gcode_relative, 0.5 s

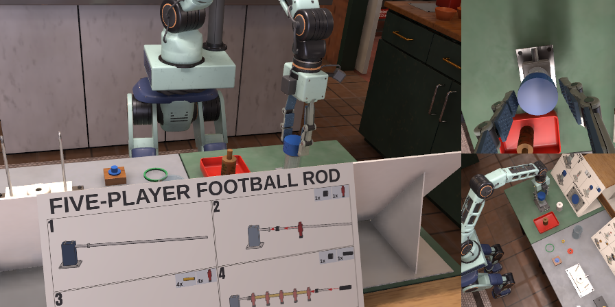R 595 175 127, 1 0 -100, 98 18 1, 66. Camera 1568 -290 686, -83 26 -50, 26 96 7

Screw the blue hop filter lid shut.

G91 G1 X0.0 Y0.0 Z0.0 A-0.2 B0.0 C58.8 S65.7
